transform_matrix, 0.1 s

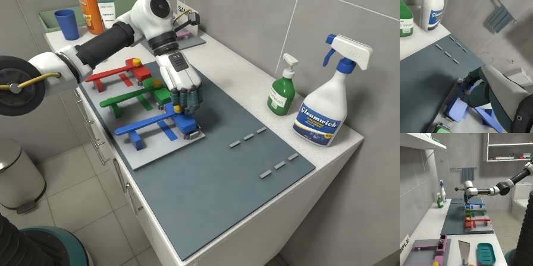R 471 -560 84, 0 0 -100, -50 -87 0, 11, tips 17 34 124, 24 60 125, 6 61 125, -10 40 66, -21 39 59. Base. Camera 21 -749 485, 66 22 -71, 36 -93 4
matrix: 0.867 -0.499 -0.004 0.471 -0.499 -0.867 -0.002 -0.560 -0.003 0.004 -1.000 0.084; gripper: 0.011; thumb: 0.017 0.034 0.124; index: 0.024 0.060 0.125; middle: 0.006 0.061 0.125; ring: -0.010 0.040 0.066; little: -0.021 0.039 0.059
base: 0.000 0.000 0.000

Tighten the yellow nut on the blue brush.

matrix: 0.867 -0.498 -0.005 0.473 -0.498 -0.867 -0.001 -0.559 -0.004 0.003 -1.000 0.086; gripper: 0.017; thumb: 0.011 0.028 0.125; index: 0.024 0.059 0.125; little: -0.022 0.040 0.059
